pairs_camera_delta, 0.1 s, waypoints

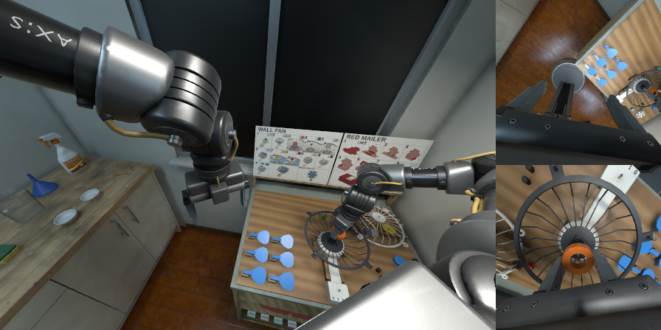R 366 270 669, 0 78 63, -83 35 -44, 51. L -67 108 402, 0 78 63, 93 -23 29, 110. Base. Head -22 39. Camera 1639, 0 -78 -63

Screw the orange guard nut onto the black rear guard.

R: position x=+0 y=+24 z=+19 rotation rx=+0.2 ry=+0.2 rz=+0.1 grip=-10 | L: position x=+0 y=+0 z=+0 | base forward=+0 left=+0 turn_left=-0.1 | head pan=-0.8 tilt=+0.5
